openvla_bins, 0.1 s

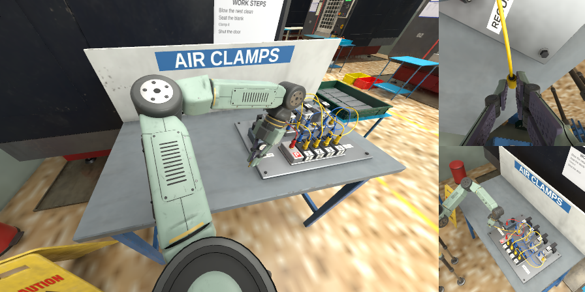R 128 51 550, -32 83 46, 64 55 -54, 12. Base. Head -4 44. Camera 491, 0 -72 -69

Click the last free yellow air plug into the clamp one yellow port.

135 114 115 145 142 122 0 128 128 128 128 128
